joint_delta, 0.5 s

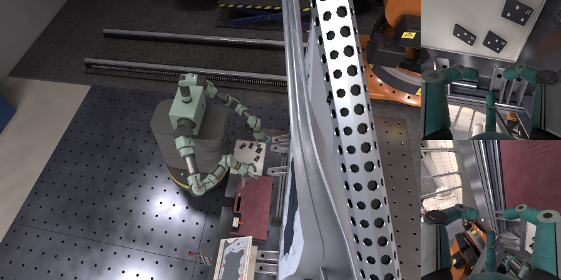R joints 45 60 -66 128 41 -83 -44, 524 -284 594, 76 0 -65, -50 64 -58, 47, tips 0 -32 133, 28 16 133, -27 16 133. L joints 38 16 -49 92 67 -112 33, 535 85 452, 27 -7 -96, -59 78 -22, 47, tips 0 32 133, 27 -15 133, -27 -16 133. Torso joints 74. Base. Camera 594 -1258 2492, -19 53 -83, 97 22 -9

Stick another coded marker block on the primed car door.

R500500500501499499500501t500500500i500500500m500500499 L559327450223552475467501t500500500i500500500m500500500
